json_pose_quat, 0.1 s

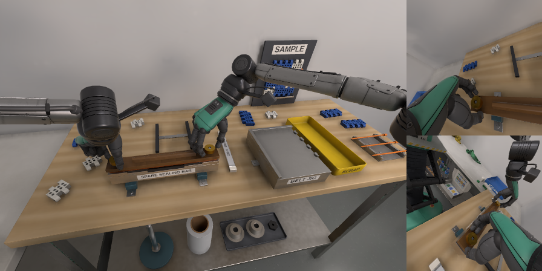R 515 -121 949, 0 -1 -100, -31 95 -1, 39, tips 15 19 124, 23 73 125, 6 74 126, -10 41 61, -22 40 55. L 516 129 947, 0 0 -100, -84 -54 0, 39, tips 15 -20 124, 24 -73 125, 7 -74 126, -10 -41 61, -22 -40 55. Base. Head -12 31. Camera 146 -19 1300, 76 -17 -63, -20 -98 3
{"right": {"position": [0.515, -0.121, 0.949], "rotation": [0.002, 0.158, -0.987, 0.004], "gripper": 0.039, "thumb": [0.015, 0.019, 0.124], "index": [0.023, 0.073, 0.125], "middle": [0.006, 0.074, 0.126], "ring": [-0.010, 0.041, 0.061], "little": [-0.022, 0.040, 0.055]}, "left": {"position": [0.516, 0.129, 0.947], "rotation": [0.000, -0.876, 0.482, 0.000], "gripper": 0.039, "thumb": [0.015, -0.020, 0.124], "index": [0.024, -0.073, 0.125], "middle": [0.007, -0.074, 0.126], "ring": [-0.010, -0.041, 0.061], "little": [-0.022, -0.040, 0.055]}, "base": [0.000, 0.000, 0.000], "head": [-0.202, 0.549]}

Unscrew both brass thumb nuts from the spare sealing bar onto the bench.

{"right": {"position": [0.515, -0.120, 0.949], "rotation": [0.002, -0.082, -0.997, 0.000], "thumb": [0.015, 0.020, 0.124], "index": [0.023, 0.074, 0.125], "middle": [0.006, 0.074, 0.125], "ring": [-0.010, 0.041, 0.063], "little": [-0.022, 0.040, 0.058]}, "left": {"position": [0.516, 0.130, 0.947], "rotation": [0.002, -0.739, 0.674, -0.003], "gripper": 0.038, "index": [0.023, -0.074, 0.125], "middle": [0.006, -0.074, 0.126], "ring": [-0.010, -0.041, 0.064], "little": [-0.022, -0.040, 0.056]}}
